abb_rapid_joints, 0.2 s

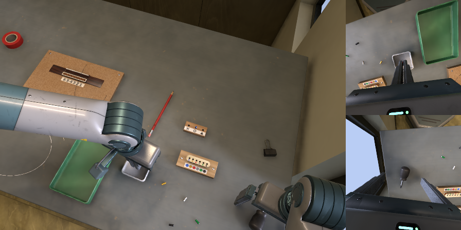R joints 41 7 -15 77 16 -116 14, 690 -214 40, 0 0 -100, 0 100 0, 128. L joints 77 27 -98 87 -102 75 -114, 638 132 34, 0 0 -100, -5 100 0, 4. Torso joints 766. Camera 520 -29 716, 39 20 -90, 51 -86 3
T_ROB_R: MoveAbsJ [41.5,6.8,-14.6,77.1,16.2,-115.8,14.0], vmax, fine, tool0;
T_ROB_R: g_MoveTo 128.0;
T_ROB_L: MoveAbsJ [76.6,27.1,-97.8,87.2,-101.8,75.5,-114.4], vmax, fine, tool0;
T_ROB_L: g_MoveTo 3.8;
Set_torso [766.2];

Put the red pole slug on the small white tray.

T_ROB_L: MoveAbsJ [75.5,27.0,-98.2,87.0,-102.7,74.6,-114.2], vmax, fine, tool0;
T_ROB_L: g_MoveTo 4.2;
